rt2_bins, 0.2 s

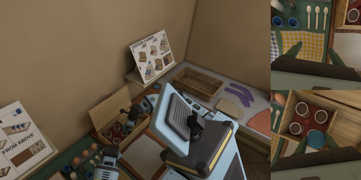R 583 47 118, 31 21 -93, 57 -82 0, 59. L 446 316 149, 21 -4 -98, -18 -98 0, 91. Base. Camera 15 581 1141, 51 -57 -65, -75 -67 0

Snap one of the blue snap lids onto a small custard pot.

0 129 138 125 128 128 130 142 128 128 128 128 128 128 45 128 128 128
